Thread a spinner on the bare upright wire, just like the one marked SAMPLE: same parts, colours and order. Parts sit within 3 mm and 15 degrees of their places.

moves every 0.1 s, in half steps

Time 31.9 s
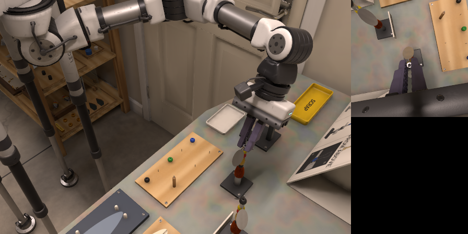C545 R536638367473592471426500568008e500597458

hold
hold
hold
hold
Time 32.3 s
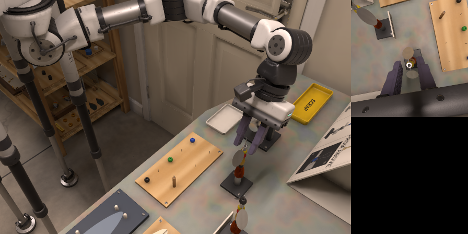C545 R536639367473592471426500568026e500597458

R511462513
R515430526
R487434546e480462537
R449468559
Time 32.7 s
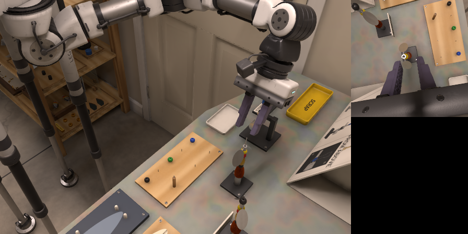C545 R535628374474592471426500568026e499592460

R423506552
R411534528
R411556500
R414566480
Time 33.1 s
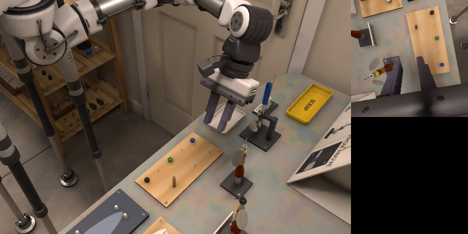C545 R520634379474592471426500568026e493594475

R414570471
R416570470
R417570472
R417570472
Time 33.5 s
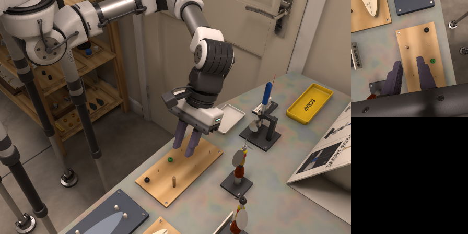C545 R500650372474592471426500568026e492600477

R416568475
R417566476
R420560484e504512491
R430552490
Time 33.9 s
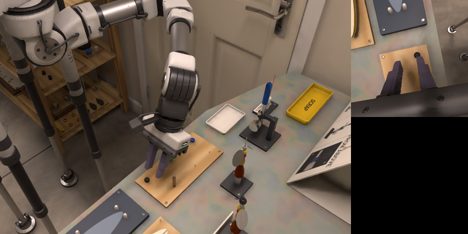C545 R483664368473592471426500568026e493604476

R458530496
R484510499
hold
hold
R500512500
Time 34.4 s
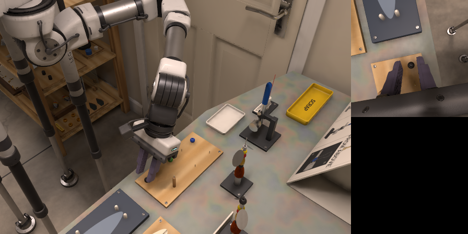C545 R479666368473592471426500568026e494605475

R500524500
R500526500
R500520500500500500483
R500512500
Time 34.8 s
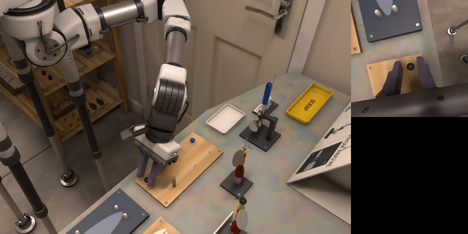C545 R479671368473592471427500568026e494607475

R500508500
hold
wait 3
R500500500500500500494
hold
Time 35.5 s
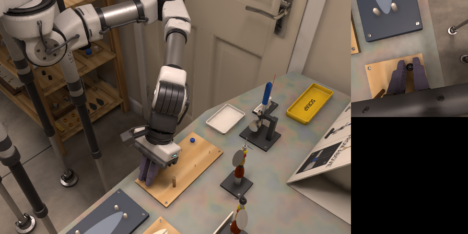C545 R479672368473592471426500568013e494607475

hold
R502468499
R506436499
R525418501
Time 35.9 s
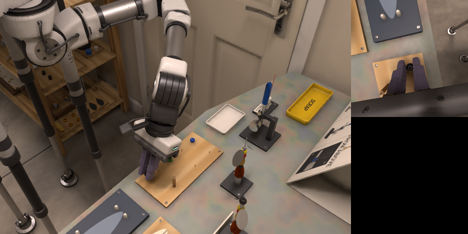C545 R480663368474592471426500568013e494604475

R545416500
R559418497
R565420497
R568422498
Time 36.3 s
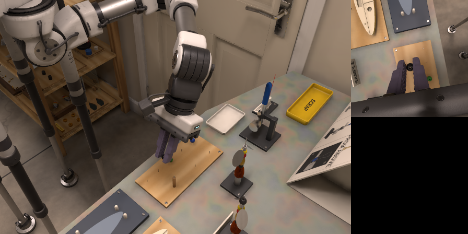C545 R493646368473592471426500568013e493598474

R569424499
R571426498
R574432497
R583444497
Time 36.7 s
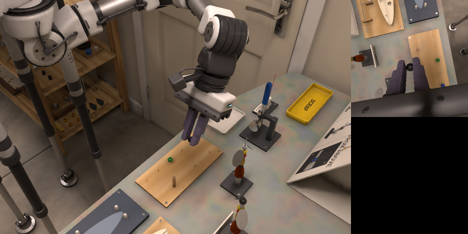C545 R506633367473592471427500568013e495592470

R590460498
R597478498
R600494499
R589502498
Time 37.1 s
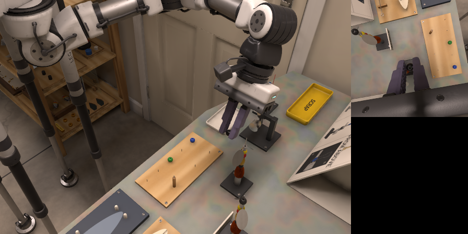C545 R528627366473592471427500568013e498592461

R571506498
R542504499
hold
hold
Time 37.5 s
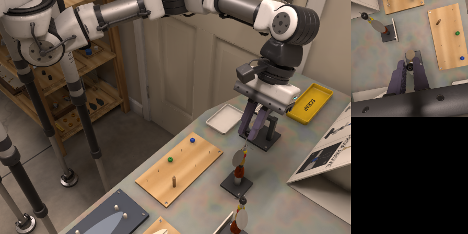C545 R535628366473592471427500568013e500592456

hold
R500508500
R500514500
R500516500
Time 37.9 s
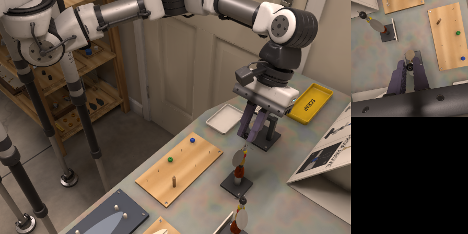C545 R535629366473592471427500568013e500593456

R500518500
R500526500
R500532500
R500526500
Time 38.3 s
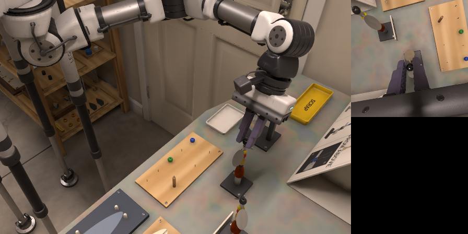C545 R535635366473592471426500568013e500595457

R500514500500500500513
hold
R500502500
hold
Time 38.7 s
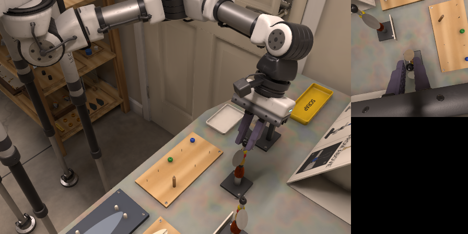C545 R535636366473592471426500568023e500596457

hold
hold
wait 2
R511474513
R516448528
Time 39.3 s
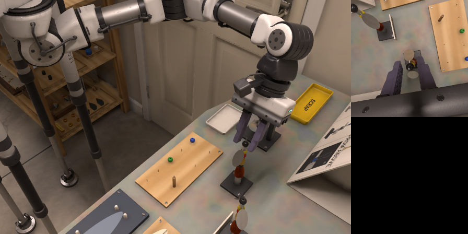C545 R536634367473592471426500568026e500596457

R503432543
R484434548e478460538
R474440546e478464540
R473450540
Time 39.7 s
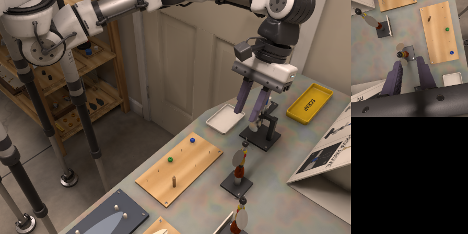C545 R534621376474592471426500568026e497588463

R482472522
R493490508
hold
hold
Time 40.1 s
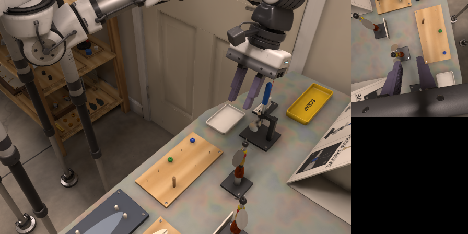C545 R532617379474592471426500568026e495587466

hold
hold
hold
hold
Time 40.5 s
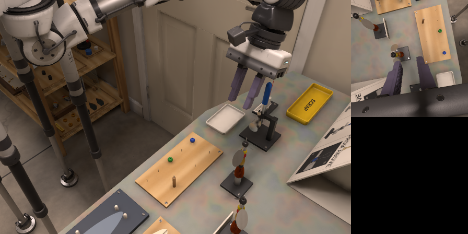C545 R532617379474592471426500568026e495587466

hold
hold
hold
hold
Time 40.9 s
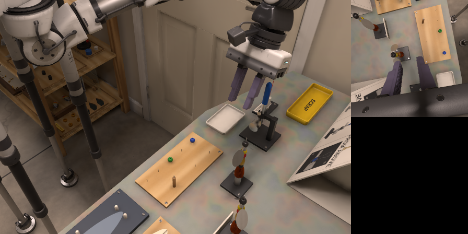C545 R532617379473592471426500568026e495587466

done
